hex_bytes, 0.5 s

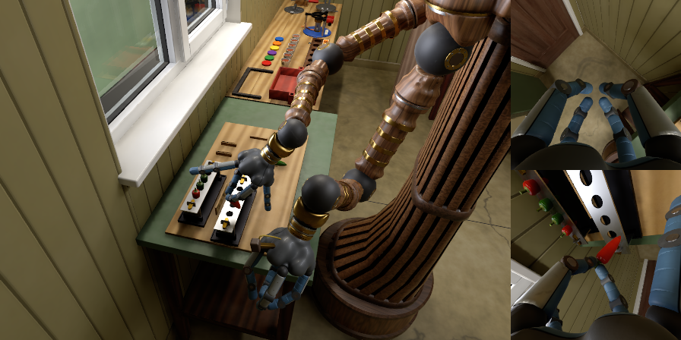R -61 797 768, -62 78 -6, 10 0 -99, 3, tips 0 -10 179, 144 0 159, 0 12 179, -144 0 159. L 35 770 410, -41 82 -41, -90 -29 33, 25, tips 0 22 179, 22 0 179, 0 -22 179, -22 0 179. Camera 981, 1 67 74, 100 -2 0

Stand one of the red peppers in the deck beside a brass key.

7E2804876800800800FFF8008008008008008008008008008008008007FD8027F9800800800DF3800800800800800800800800800800800800
